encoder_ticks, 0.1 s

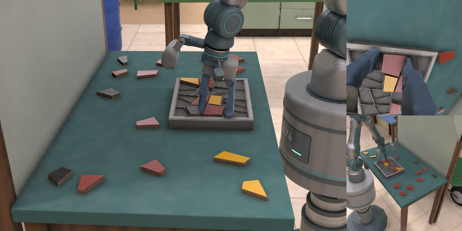R joints 3 15 137 -16 20 134, 422 -45 53, 15 -10 -98, 83 -53 18, 58. Torso joints 140. Base. Camera 870 1006 604, -29 -85 -45, -94 33 -2
2085,2213,3610,1867,2271,3571,58,140,0,0,2048

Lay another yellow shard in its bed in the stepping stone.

2085,2213,3610,1867,2271,3571,63,140,0,0,2048
